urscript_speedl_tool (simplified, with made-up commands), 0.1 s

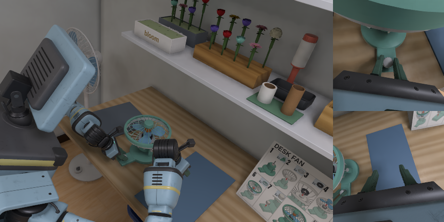R 172 782 720, 41 82 39, 70 0 -72, 58. L -68 930 900, 60 76 24, 37 0 -93, 27. Base. Camera 967, 8 58 81, 99 -14 0

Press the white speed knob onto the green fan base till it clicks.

right: speedl(in_tool([0.000, 0.000, 0.000, 0.00, 0.00, 0.00]), a=5)
right: rq_move(120)
left: speedl(in_tool([0.000, 0.000, 0.000, 0.00, 0.00, 0.00]), a=5)
left: rq_move(255)
set_base([0.000, 0.000, 0.00])
